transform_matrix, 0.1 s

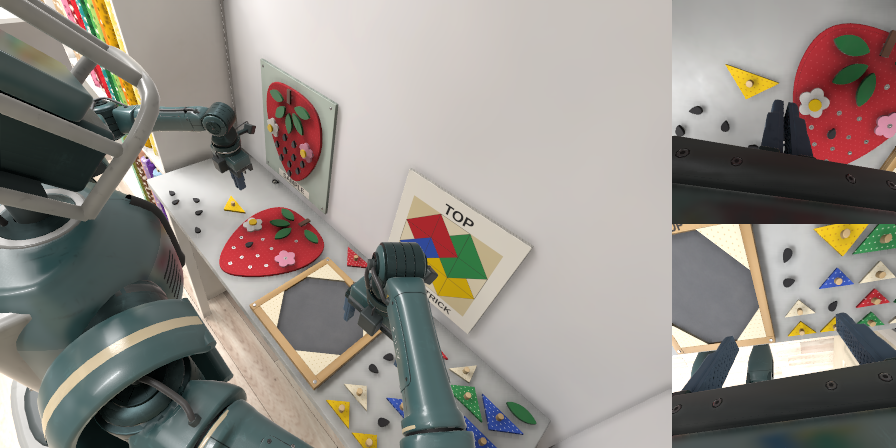R 369 -288 169, 1 0 -100, 8 -100 0, 110. L 422 278 125, 16 1 -99, 8 -100 0, 4. Base. Camera 79 -434 742, 52 49 -70, 75 -66 9
right matrix: 0.997 0.083 0.006 0.369 0.083 -0.997 0.004 -0.288 0.006 -0.003 -1.000 0.169; gripper: 0.110
left matrix: 0.985 0.077 0.155 0.422 0.076 -0.997 0.012 0.278 0.156 0.000 -0.988 0.125; gripper: 0.004
base: 0.000 0.000 0.000

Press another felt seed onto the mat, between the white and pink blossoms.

left matrix: 0.961 0.052 0.271 0.474 0.048 -0.999 0.019 0.304 0.272 -0.005 -0.962 0.092; gripper: 0.007
